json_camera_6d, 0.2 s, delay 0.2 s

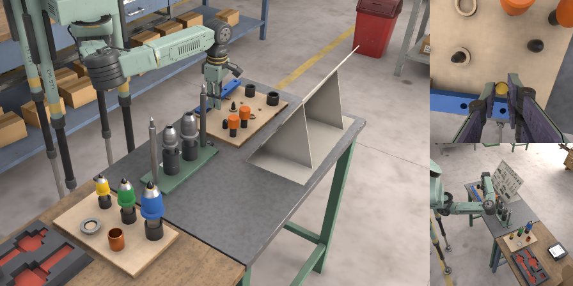R 5 -137 1488, -2 81 59, -41 53 -74, 16. Base. Camera 1633, 2 -81 -59
{"arm": {"position": [0.005, -0.137, 1.488], "rotation": [0.912, 0.252, -0.323, -0.409, 0.531, -0.742], "gripper": 0.016}, "base": [0.000, 0.000, 0.000]}

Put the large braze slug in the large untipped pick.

{"arm": {"position": [-0.034, -0.162, 1.395], "rotation": [0.891, 0.279, -0.357, -0.453, 0.517, -0.727], "gripper": 0.000}, "base": [0.000, 0.000, 0.000]}
